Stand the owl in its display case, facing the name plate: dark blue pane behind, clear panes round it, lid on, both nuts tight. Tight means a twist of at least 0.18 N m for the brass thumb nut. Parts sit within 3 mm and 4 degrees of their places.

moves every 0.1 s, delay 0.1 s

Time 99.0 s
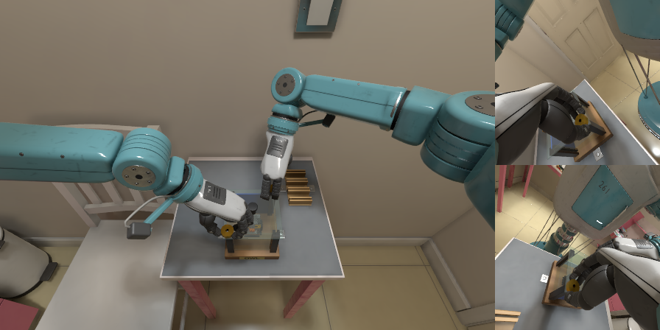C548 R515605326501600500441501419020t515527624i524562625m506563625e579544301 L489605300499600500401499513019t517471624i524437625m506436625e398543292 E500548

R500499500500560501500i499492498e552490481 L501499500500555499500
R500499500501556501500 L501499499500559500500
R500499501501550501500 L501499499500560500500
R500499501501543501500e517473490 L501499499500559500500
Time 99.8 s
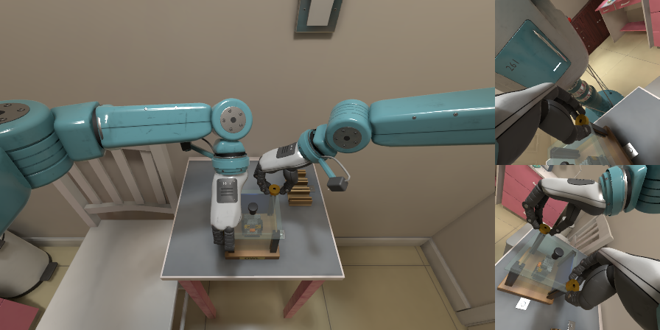C548 R515605327500600500408500540021t514527624i525562626m507563625e599530292 L489605300501600500517500599021t517473624i524437625m506436625e433547303 E500548

R500500500500486500500t500498499i500502499m500502499 L500500500501474501500t499501500i500498500m500497500
R500500501500471499500t500497499i500502499m500502499e500519502 L499501500501450501500t499501500i500498500m500497500e459504493
R499500500500465500500t500498500 L499500500500443500500
R501500499499460500500t500500501i500502500m500502500 L500500500500441500500t500501499e449500486
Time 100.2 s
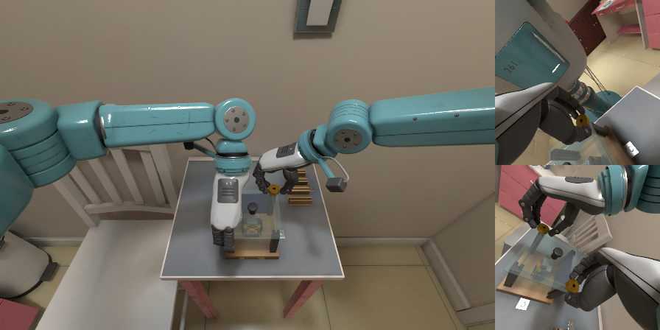C548 R515605327501600500401501514026t514524623i525565625m507566624e599536293 L489605300500600501470499595026t517475625i524434625m507433625e420548301 E500548

R500500499500454500500t501501501i499504501m500502501 L500500500500440500500t500500499
R499500499500448500500i499504500 L499500501499441500500e454492481
R499500500500444500500m500502500 L500500500499444499500i500498500
R500500500500441500500i500501500m500501500 L500500500500449499500t499499501m500499501
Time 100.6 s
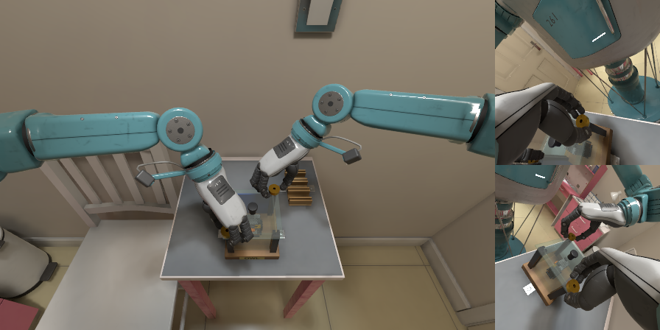C548 R515605327500600500416500445029t515525624i524569625m507568625e586545299 L489605301499600500409499541027t517475624i524434625m507433625e402545293 E500548

R500500499500441500500e444502515 L500500499500455499500t499500501i500498500
R500500499500440499500e441494512 L500500499500458499500m500499500e484503489
R501500500501439499500 L500500499500459500500
R501500501501439499500t500501500i500494500m500495500e448492503 L499500500500458500500t499495500i500505500m500505500
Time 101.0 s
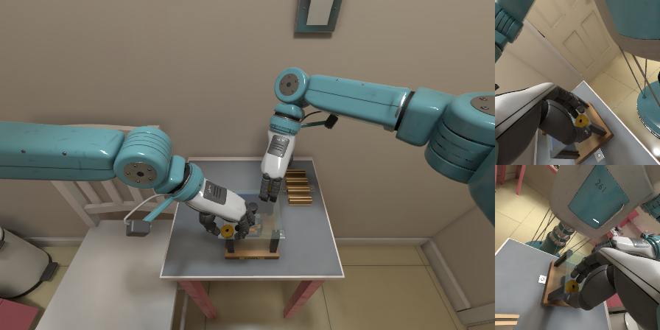C548 R514605326499600500477499403030t515524625i524569626m507569625e563545303 L489605300500600500401500487028t516475625i524432625m507432625e395545289 E500548

R501500501501438499500 L500499502500456500500t499494500
R501499501501449498500i500494500m500495500 L501499502500462499500i500506500m500505500
R501500501501472498500 L501499501500479499500t500499500i500502500m500501500
Rt500506499i499498499m500499499 Lt502494498i499502499m500503498
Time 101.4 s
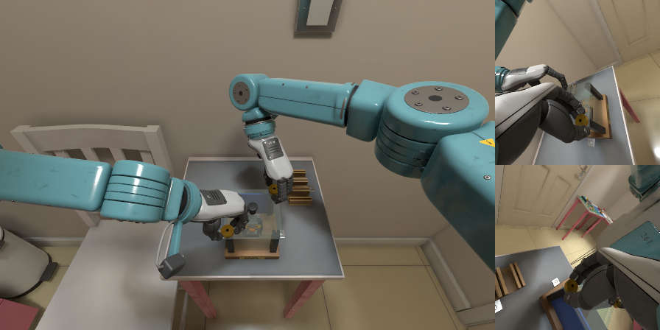C548 R515605326500600499551499414024t515524625i524563626m507563625e551543303 L489605301500600500422500437021t514472625i524436626m507435626e397551289 E500548

Rt501510498i499496499m499498499 L500500501501499500500t502489497i499504499m500505498
Rt501514497i499494498m499496498 Lt503485496i499506498m499506497
L500500501500500500500
Rt501513497i499492498m500495499 Li499506498m500506498
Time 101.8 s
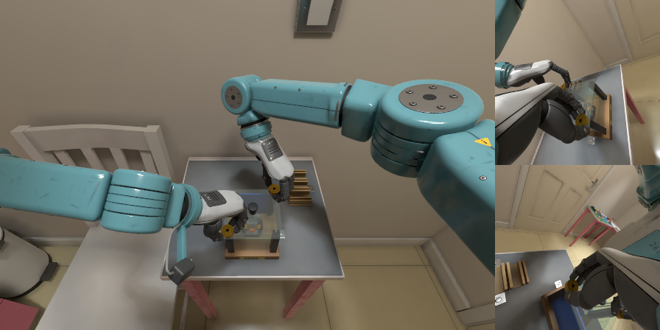C548 R515605326500600500553500415020t515527624i524563625m506562624e551543303 L489605301500600500424500435019t515471624i524437625m506436625e397551289 E500548

Rt501509498i499494498m500497499 Lt502486496
R501500500501503500500 L501499500500502500500
R500500501501522500500m500498499e509500500 L501500500500517500500t501490497i499504499m500504499
R500500500500545501500t502510498 L501500499500534500500t501489497
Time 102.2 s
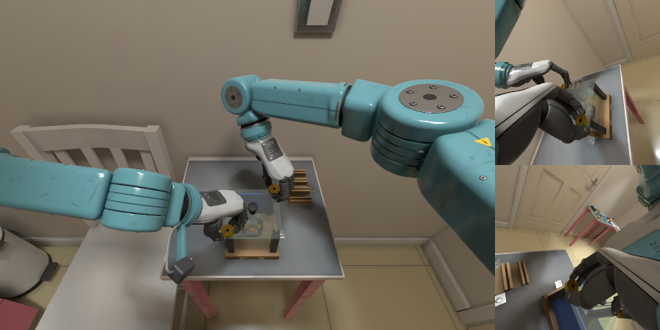C548 R515605326500600501543500410020t514527624i524562625m506562624e552543303 L489605301500600500418500443019t516471624i524437625m507437625e396550289 E500548

R500500500500558501500t503511497m500497499e536505501 L500500499500541500500t501487497i499505499
R500500500500562500500t503512497i499493498m500496499 L501500500500542500500t501486496i499506498m499505498
R500500500500561500500t504513497e555502495 L501500500500541500500m499506498
R501500500499560501500 L501500500500542500500t500486496
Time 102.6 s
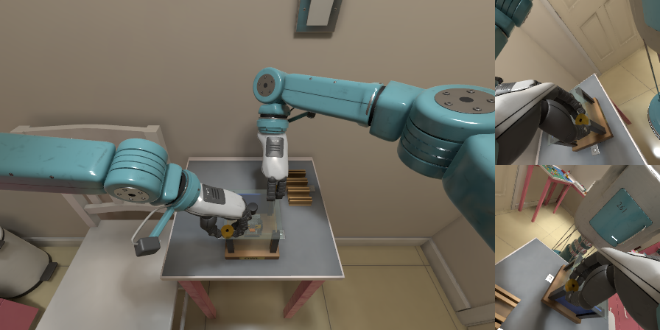C548 R515605327501600501460501408019t513527624i524562625m506561624e570544303 L489605301500600500400500499019t516471624i524437625m506437625e396542290 E500548

R501500500500560501500e559496486 L501500499500546500500m500505498
R501500500500561501500m500496498 L501500499500552500500
R501500500500559501500e548486481 L500500499500557500500
R501500499500554501500 L500499498500560500500
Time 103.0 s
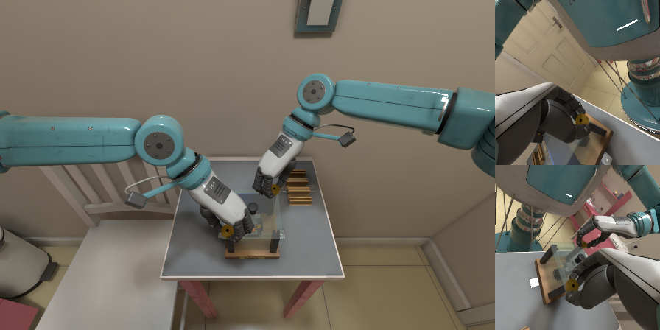C548 R515605327501600501408501461019t513528624i524562625m506561624e592541296 L489605301500600501417500556019t517471624i524437625m506437625e407546296 E500548

R501500499500546501500 L500499498500560501500
R500500499500540501500t504512497e512472492 L500500498500559501500t498487496
R500500499500535501500t502506499i499496499m500498499 L500500498500557501500t499494498i499503499m500502499
R500500498500531501500t499500500i500501500m500501500e502483497 L500499498500555501500t501500500i500499500m500499500e546494508
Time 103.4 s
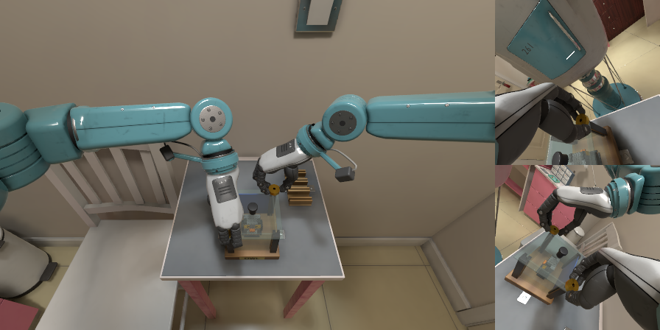C548 R515605327501600500405501530019t514528624i524563625m506562624e598530293 L489605300501600500497500600019t516471624i524437625m506437625e426548302 E500548

R500500498500520501500t500499500 L500499499500538501500t500501500
R500500498500498500500t501499500i500502500m500501500 L500499499500498501500t500501500i500498500m500498500
R499500500501479499500t501498500i500502500m500501500e500510501 L499500499501462501500t499501500i500498500m500497500
R499500500501468499500t500497500i500503500m500502500 L498501500500446501500t499502500i500497500m500496500
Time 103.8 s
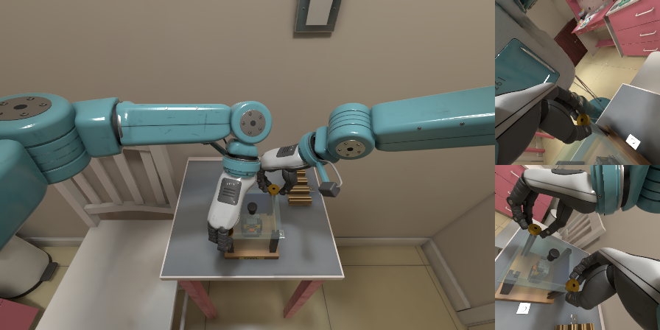C548 R515605327501600500406501533024t514526624i524565626m506564625e598531293 L489605300501600500503500600024t517474625i524435625m506435625e428547302 E500548

R500500499500463500500 L500500500500442501500e451501488
R500500499499457501500t501499500i500503500m500503500 L500500500500441500500
R499500500500451501500 L499500500500441500500i500499500m500499500e450495482
R499500500500446500500m500502500 L499500500499443499500
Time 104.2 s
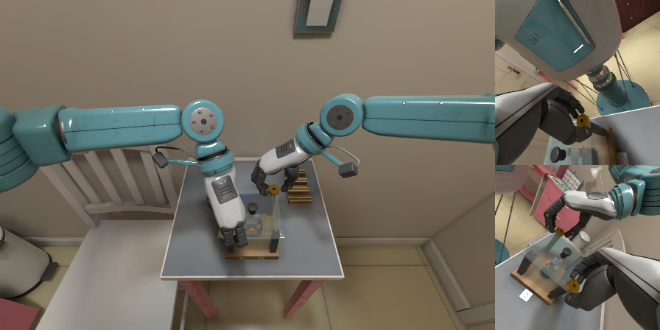C548 R515605327500600500401500483028t514524624i524568626m506567625e593542296 L489605301499600501435499576028t517475625i524432625m506432625e408547296 E500548

R500500499500443500500 L500500500500446499500t499500500
R500500499500441500500e446505517 L500500500500451499500e475484485
R500500500501441500500t501501500 L500500499500456499500e481494488
R500500500501440499500e440493510 L500499499499458499500
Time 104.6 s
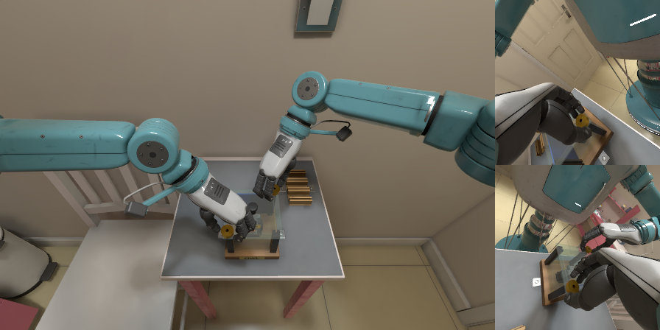C548 R514605326499600500454499411030t514524624i524569626m506568625e572545302 L489605301499600501400499503029t516476625i524432625m506432625e396543290 E500548

R501500500501439498500t501502500i499497500m500499500 L500500500499458499500t499497500i500502500m500501500e492515493
R501499501501438498500t500501500i499494500m500496501 L500500500500457500500t499494500i500505500m500504500
R501500501501441499500i500494500e463492499 L500500501500458500500
R501500501501478499500i500494500m500495500 L501499501501484499500t500495500i500505500m500504500
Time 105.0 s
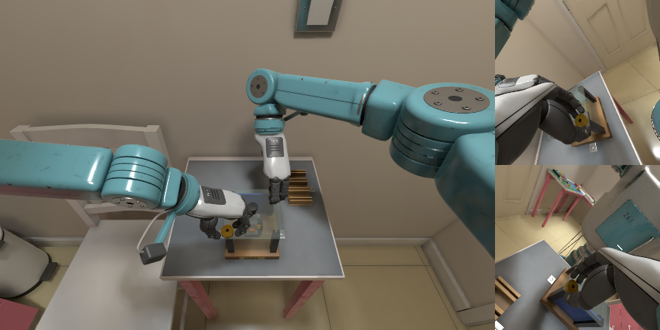C548 R515605326499600499538499408025t515524625i524564626m506566626e553543303 L489605300499600500416499446022t515472625i524435625m506434625e396549289 E500548

R501500501501525499500t500502499i500499499m500499499 L501500500500518500500t501497499i499501500m500501500
R501501501501554499500t500507499i499497499m500498499e534505501 L501500501500538500500t502492498i499502499m500503499
R501500501501561499500t501511497i499496498m500497498 L501499501500542500500t502488496i499505498m500505497
R500499501500561500500t502511498i499495499m500496499e554501495 L500499501500541499500t500486496
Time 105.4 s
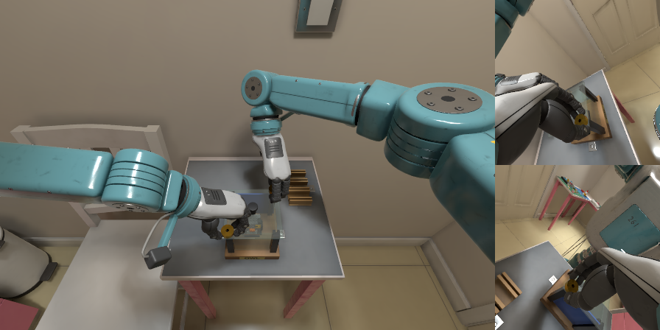C548 R515605326501600501482501402021t514527624i524562625m506563625e564544303 L489605300499600500402499483020t517471624i524436625m506435625e395544289 E500548

R500500500500560501500t502511497i499494498m500496498 L501499501500541499500i499506498m500506498
R500500500500560501500e558496487 L501499500500545500500
R500499500500560501500t502512497i499493498m500495498 L502499500500552500500t498487496
R500499500500558501500e548485482 L501499500500557500500m500505498
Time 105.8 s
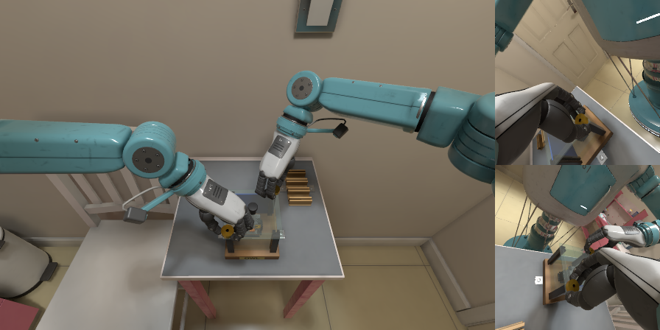C548 R515605327501600500419501441019t514528624i524562625m506562624e587543299 L489606301499600501407499537019t517470624i524437625m506436625e402545294 E500548

R500499500501554501500 L501499499499559500500
R500499500501547500500 L501498499499559500500
R500499500500540501500 L501499499500558500500e551500515
R500499500500535501500t502506499i499497499m500498499 L501499498500556500500t499493498i500503499m500503499
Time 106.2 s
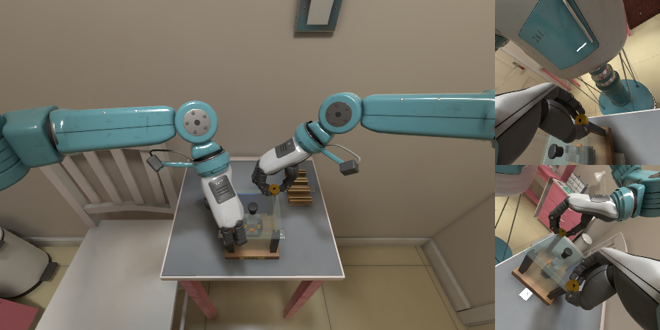C548 R515605327501600500401501517019t514528624i524562625m506562624e598533293 L489605300501600500475500597019t516470624i524437625m506436625e421548301 E500548

R500499499500531501500t499500500i500499500m500501500e500477497 L501498498500554501500t500499500i500499500m500500501
R500499499500524501500t500499500i500501500e503500498 L501499498500543501500t500501500m500499500
R500499500500503500500t500498500i500502500m500501500e504509499 L501499499500505501500t500501500i500498500m500498500
R501500501500482499500t501498500i500503500m500502500e501512501 L501499499500467501500i500498500m500497499
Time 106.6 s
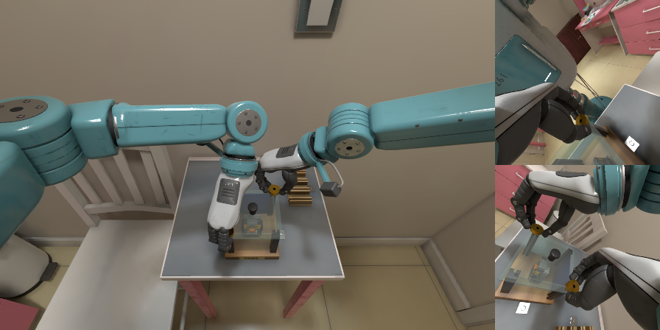C548 R514605326500600500411500546022t513526624i524563625m506564625e598529292 L489605300501600500528500596023t517473625i524436625m506435625e432547303 E500548

R499500501500469499500e501524502 L499500500500447501500t499501500i500497500m500497500e458502493
R499500500500465500500t501500500 L499500500500442500500t499501499i500498500
R501500499500459501500i500503500m500502500 L500500500500441500500e449500485
R500500499500452501500m500502500 L500500500500440500500
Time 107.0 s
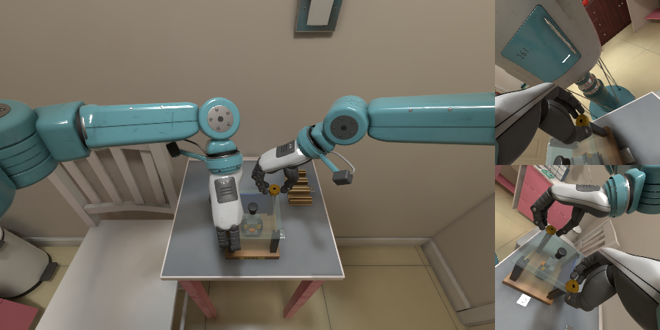C548 R515605327501600500400501504026t514525624i524566625m506566625e597539294 L489605300500600501456499590027t516475624i524433625m506432625e414547299 E500548

R499500499500446500500 L500500500499442499500e456491481
R499500499500443500500m500502500 L500500500499445499500
R500500500500442500500e446505518 L500500500500449499500i500499500m500499500
R501501500500441499500 L500500499500455499500e479495487
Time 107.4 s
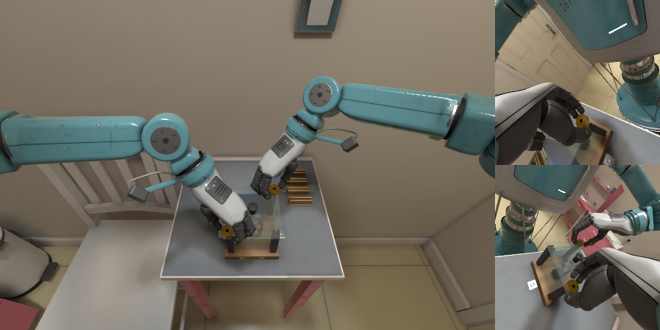C548 R515605326499600500433499426028t515525624i524568625m506568625e580546301 L489605301499600501402499521027t516475624i524433625m506432625e398543292 E500548

R501500500501440499500e441494511 L500499499500458499500e485507489
R500500500501439499500t501499501m500501501 L500500500499459500500t499501500i500499500
R500500501501438499500i500495500m500496500e450492501 L500500500500457500500t499496500i500503500m500504500
R501500501501438498500m500496500 L500500501500456500500t499492500
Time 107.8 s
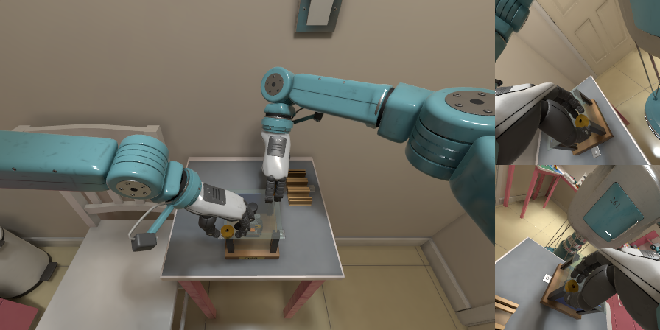C548 R514605326498600499503499400030t515524625i524568625m506569625e557544304 L489605300499600500405499470028t516475624i524432625m506431625e395547289 E500548

R502499501502454498500i500495500m500495500 L501499502501465499500t500497500m500504500
R501499501501478499500t500501499i500496500m500496500 L501499502501483499500t500502500i500503500m500499500
R501500501501494499500i500499500m500496500 L501499501500495499500t501499500i500499500m500501500
Rt500505499i499498499m500500499 Lt501493499i500501500m500503499
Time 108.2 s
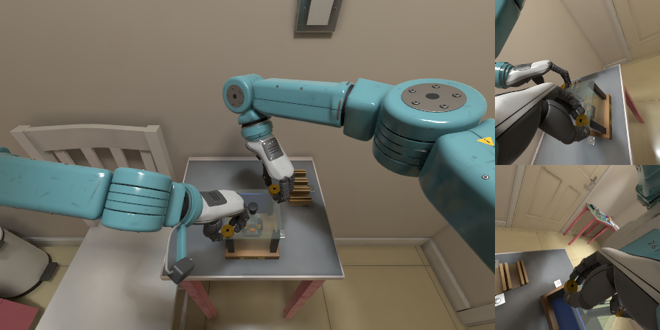C548 R515605326500600499553500415024t515524625i524563626m506563625e551542303 L489605301500600500424500436024t514474624i524435625m506434625e397551289 E500548

Rt500509499i499497499m500499499 L500500500t501487497i499503499m500505498
Rt500510499i499496499 Lt501486497i499505499m500505498
R501500501500511500500t500509498m500498499 L501500500500509500500m500506498
R500501500500534500500i499494498e515503500 L500501500500526501500
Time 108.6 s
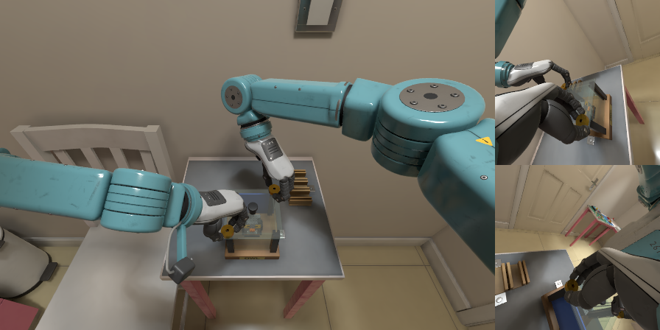C548 R515605326500600500549500413021t515527624i524563626m507563624e551543303 L489605300500600500421500439020t515471624i523436625m506436625e396551289 E500548

R500501500500553500500t502508498 L500501500500539501500
R500500500500561501500t503509498m500497499e543504500 L501500500500543500500
R500500500500561501500t503510497 L501500500500542499500i499505499
R500500500500560500500t503512497i499494498m499496499e557500493 L501500500500541500500
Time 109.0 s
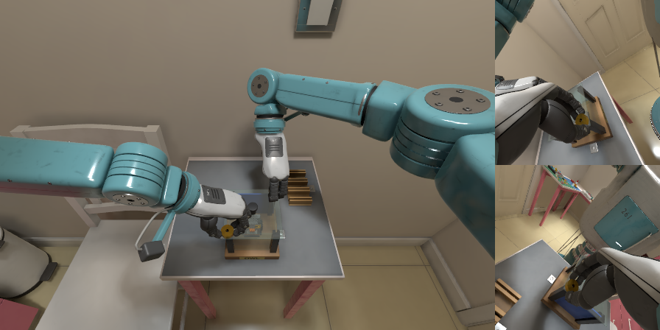C548 R515605327500600501480501402020t514527624i524563625m507563624e567544303 L489605301499600500401499484020t516471624i523436625m506436625e395543289 E500548

R500500500500560500500i499493498 L501500500500543500500
R501500500500560501500e558494484 L501500499500549500500
R501500500500559501500t505512497 L501500499500555500500
R500500500500556501500t506510498i499495499 L501500498500559500500
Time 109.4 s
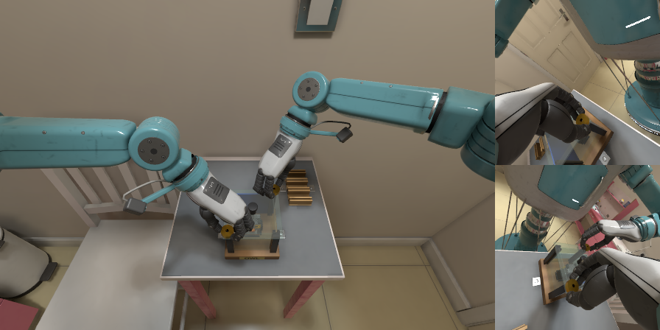C548 R515605327501600500413501451019t512528624i524562625m506563624e590542297 L489605301500600501412500547019t517471624i523436625m506437625e404545295 E500548

R500500501501551501500t506511497e530477485 L500500498499560500500t498487496m500504499
R500500501501543501500i499494498m500495498 L500500498500559501500
R500500500500537501500t502508499i499495499m500497499 L500500498500558501500t498491498i500503499m500502499e551498513
R500500500499533501500t500502500i500498500m500499500e501476497 L500500498500556501500t500497500i500501500m500501500
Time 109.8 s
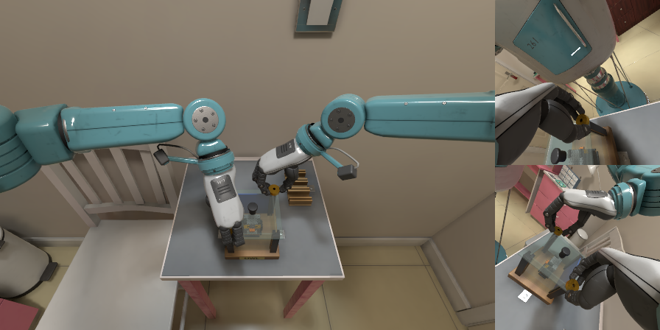C548 R515605327501600501403501524019t515528624i524562625m506563624e598532293 L489605301501600500487500599020t516471624i523436625m506437625e424547302 E500548

R499500499499529501500t499499500i500501500m500501500e502493498 L500500498500552501500t500501500i500499500m500499500
R500500500500510500500t500499500m500501500e505508498 L500500499500518501500t500501500i500498500m500498500
R500500501500487500500t501498500i500503500m500502500 L500500499500476501500t499501500i500497500m500497500
R500500501500472500500t501498500i500503500m500502500e501521501 L499500500500450501500t499501500i500497500m500497500e460504494
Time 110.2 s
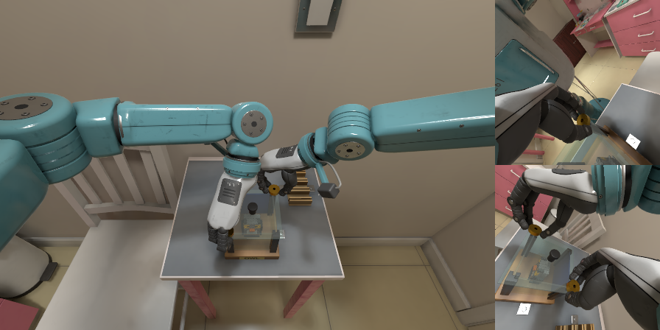C548 R515605327501600500407501537023t514526624i525564626m506565625e599532292 L489605300501600500511500599024t517474625i523434625m506435625e430547303 E500548

R499500500500465500500 L498500500500442501500t500501499
R501500500500460500500t500500499i499502500m500502500 L500500500500440501500t500501499e448500486
R500499500500454500500t500501500i499503500 L500500500500440500500m500499500
R499500499500449500500t501500500m500502500 L499500500500442499500e454493480
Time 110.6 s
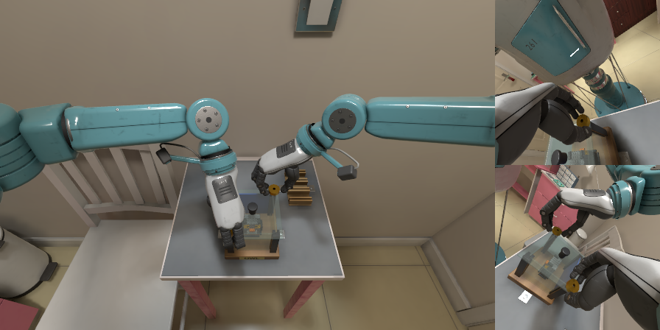C548 R515605327501600500402501482027t515525624i524567625m506567625e595542295 L489605300499600501433499574028t517476624i523432625m506433625e410547297 E500548

R499500499500445500500 L499500500500446499500
R499500499500443500500 L499500500500450500500t499500500m500499500
R500500500500442500500 L500501499499455499500
R500500500500441500500e442495512 L500500499499458499500e484502490
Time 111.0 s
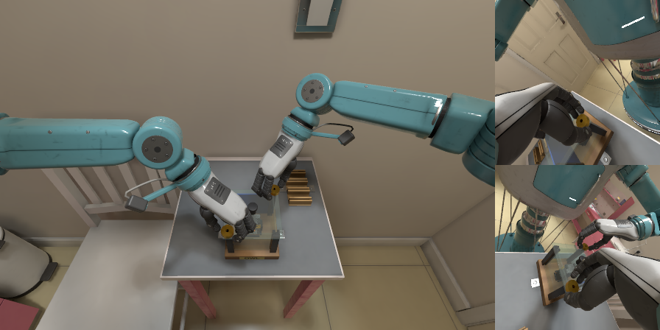C548 R515605326499600500445499416029t516525624i524569625m506569625e575547302 L489606301499600501401499510029t516476624i523432625m506432625e397543291 E500548

R501500500501440499500 L500500499500459500500i500499500m500499500
R501500501502439499500t499500500i500495500m501496500e448491504 L500500500500458500500t499496500i500504500m500504500
R501500501501438499500 L500499501500456499500
R501500501501456498500i500495500m500495500 L501499501500468499500t499496500i500505500m500504500
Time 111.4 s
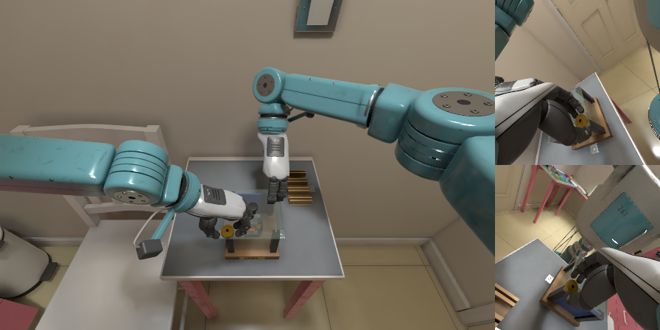C548 R515605326498600499518500402027t515524624i524566626m506567625e555544303 L489605300499600500409499459025t515474624i523434625m506433625e395548289 E500548

R501500501501502498500i500495500m500495500e499498500 L501500501500501500500t500496500i500505500m500499500
R501500501501541499500t500501500i500499500m499500500e524501501 L500500500500530500500t500499500i500501500m500501500
R501500501501559499500t501506499i500497499m500499499 L500500500500541500500t501495499i500502499m500503499
R500501501501561500500t501511498i499495498m500497498 L500500501500542500500t501490497i499504498m500506498
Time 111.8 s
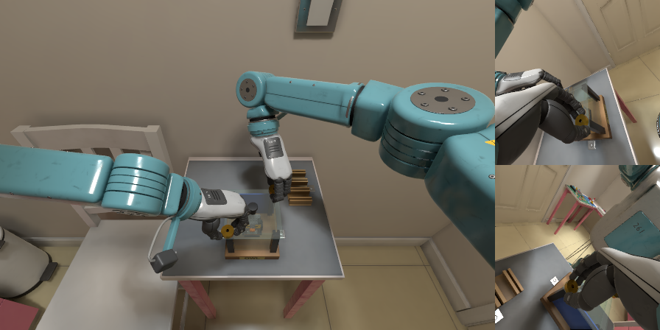C548 R515605326500600500494500400023t515525624i524563626m506563625e561544304 L489605300499600500403499475021t516472624i524436626m506435625e395544289 E500548

R500500501500560500500t501513497i499494498m500495498e556501493 L500500501500542500500t500488497i499506498m500506498
R500500500500560501500 L501499501500543499500
R499500501500561501500t504511497i499494498m500494498e558494484 L501499501500548499500t497488497m500506498
R499500501500560501500 L501499500500554499500
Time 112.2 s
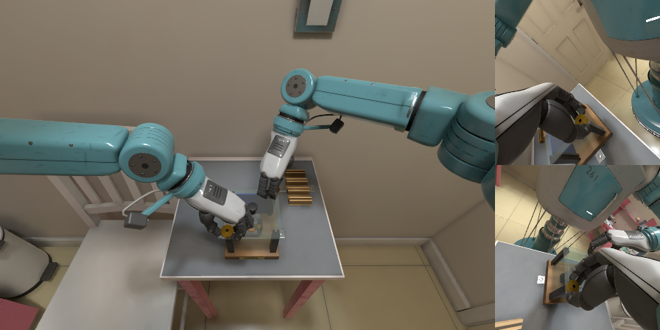C548 R514605327501600501419501441019t511528623i524561625m506562624e585544299 L489605301500600501407499537019t519471624i524437625m506436625e401544293 E500548

R501500500500556500500t507511498 L501499499500559500500t496489497m500504499
R501499500500551501500e531478485 L501499498500560500500t495490497
R500500501500544501500 L500499498499559501500t495488496i499507498
R500500501500538501500t506509498i499496499m499495498 L501499500500557501500t495491497i500504499e551499514
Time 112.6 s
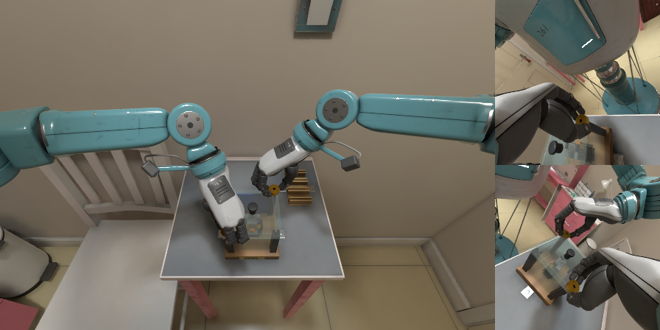C548 R515605327501600500400501503019t512528624i524561625m507563625e598536293 L489605300501600501456500590018t520471624i523438625m506437625e418548300 E500548

R501500501500534500500t500503500i500499500m500499500e504479496 L502500500500557500500t497497499i501500500m500501499
R500500500500531500500t499500500i500501500m500501500e504492497 L503499500500554500500t498501501i500497501m500500499
R500500500500512501500t500499500i500502500m500501500 L502500499500521501500t498502500i500497500m500499500
R501500500500488500500t500498500i500502500m500502500 L502500499501478501500t498501500i499497500m500498500
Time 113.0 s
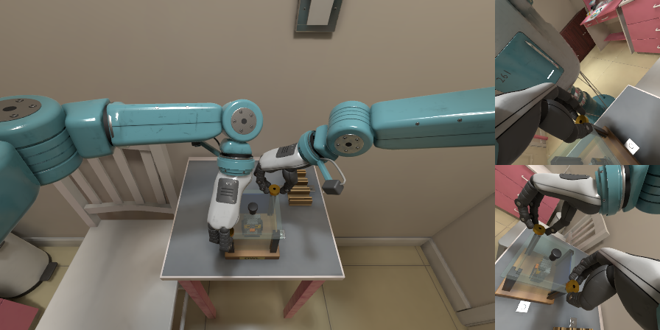C548 R514605326501600500411500546022t511526624i525562625m507565625e599531292 L489605300501600500529500596021t521473625i524436625m506436624e433547303 E500548

R500500501500472499500t500497500i500502500m500502500e499514502 L500500500500451500500t499502500i500497500m500497501e461503494
R499500501500466500500t500499500 L499500500500443500500i500497500m500497500
R500500500500461501500i500502500m500502500 L500500500500441500500e449499486
R500500500500454500500t502501500i499504500 L500500500500440500500t498500499m500498500
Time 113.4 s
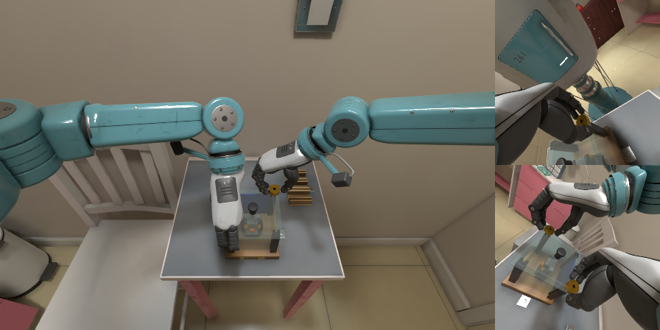C548 R515605327500600500400500501026t511525624i525565625m507567625e597539294 L489605300500600501453499588027t519475625i524433625m506433625e415547299 E500548

R499500499500449500500t503500500 L499500501499441500500t496493499i500504500m501504500
R499500499500446500500m500501500 L500500501499445499500t496494500i500503501e461490482
R500500500500443500500t503505500i500496500m500495500 L501500500500456499500i500504500m500504500
R501500500500441500500t502504500i500496500e443502516 L501499499500476499500t500499500i501500500m500499500
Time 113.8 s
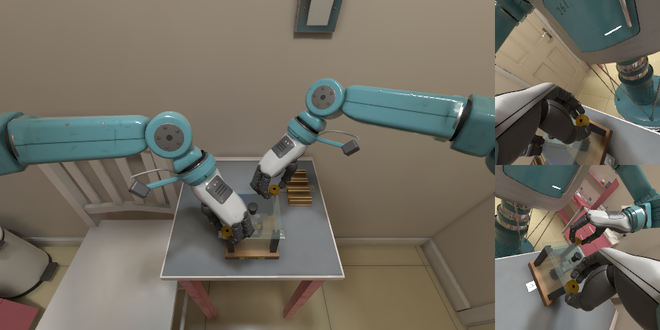C548 R515605327500600500428500431027t514525624i524567625m507567625e582546300 L489605301500600500405499530022t514473625i524435626m507436625e400543292 E500548

R500500499500448500500t501499500i500496500m500495500 Lt502494498i500502499m500501499
R500499500501470499500i500496500m500496500 Lt503488497i499504499m500504499
Rt499502500i500501500m500499500 Lt502485496i499506498m500506498
Rt500509499i499499500m499498499
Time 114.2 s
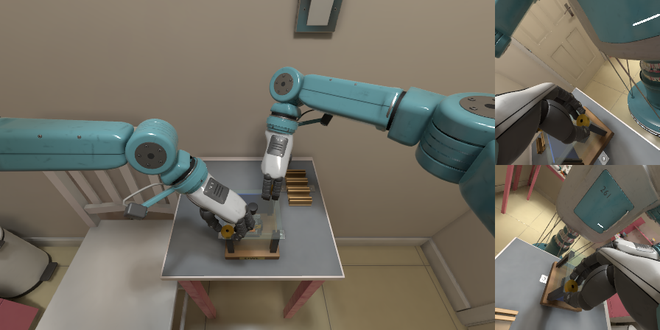C548 R515605326499600500467499405023t516524624i524563625m507562626e568546303 L489605301500600500403500524021t514472624i524436625m507436625e399543292 E500548

Rt501511498i499498499m499497498
Rt501509498m500496498 Lt503486496i499505499
Rt501509498i500496499m500494498
R500500499 L500500499500505500500t504481494i498508498m499507497
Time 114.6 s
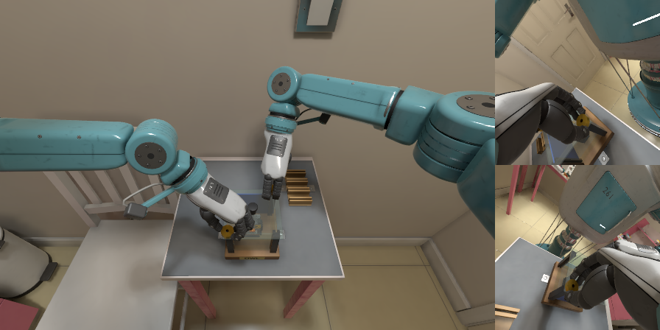C548 R515605327500600500467500405021t515527624i523563625m506562625e568546303 L489605301500600500403500524020t513472624i524437625m507437625e398543292 E500548

L500500499500517500500t505476492i498510497m499510496
Rm500495498 L500500499500527500500i498511496
L500500499500531500500t503476492
L500500498500532500500i499512496
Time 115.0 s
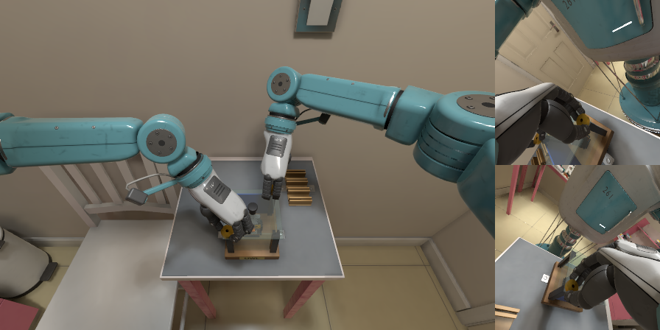C548 R515605326500600500467500405020t516527624i524563625m506562625e568546303 L489605301501600500415500553018t517471624i523437625m506438624e403546294 E500548

Rt500511497i499496499 L501500498500532501500t500477492e525502512
Rt500510498 L501500498500532501500
Ri499497499 L500500498500532501500t496477492
L499500498500529500500
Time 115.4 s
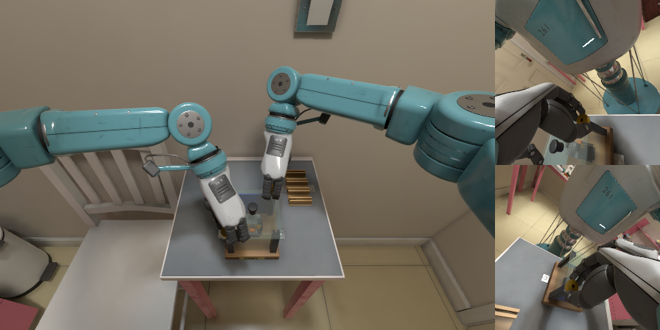C548 R515605326500600500467500405020t515527624i523563625m506562625e568546303 L489605301500600501446500584017t521470624i524437625m505440624e414548299 E500548

Rt501512497i500496499 L499500498499522500500t493477491
Rt501513497i500495499m500494498 L499500498499515501500e513497504
L500500500501494500500t491477491m501506497
L500500500501489500500
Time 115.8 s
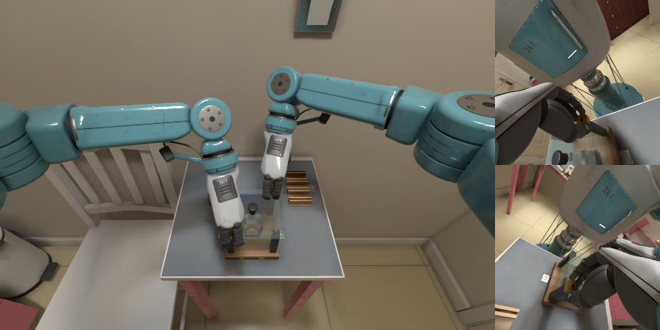C548 R514605326500600500467500406020t515527624i524563625m506562625e568546303 L489605301500600500460500592017t520470624i524437625m506440624e417547300 E500548

hold
hold
Lt492478492m500508497
R500500500500507500500t501520494i498492497m499491496 L500499499t495488497i499506499m500504499
